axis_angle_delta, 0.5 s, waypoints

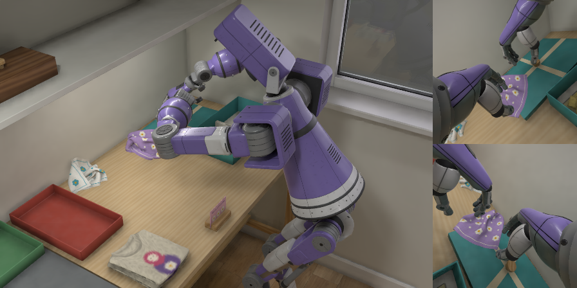R 617 -205 146, 7 4 -100, 88 47 8, 43, tips 15 18 124, 21 76 125, 4 76 125, -12 77 121. L 575 -95 142, 6 -7 -100, -94 34 -8, 43, tips 15 -18 124, 21 -76 125, 4 -76 125, -12 -76 121. Base. Camera -448 1443 1281, 39 -74 -55, -89 -46 0

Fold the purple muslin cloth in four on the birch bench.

right position: 4.9 2.3 -5.9; rotation: -0.13 0.17 0.98 10.8; gripper: 4.5; thumb: 0.0 -0.1 0.0; index: 0.0 0.1 0.0; middle: 0.0 0.1 0.0; ring: 0.0 0.1 0.0
left position: 3.5 3.5 -7.7; rotation: 0.11 0.06 0.99 25.2; gripper: 4.6; thumb: 0.0 0.2 0.0; index: 0.0 -0.2 0.0; middle: 0.0 -0.2 0.0; ring: 0.0 -0.1 0.0
base: 0.0 0.0 0.0
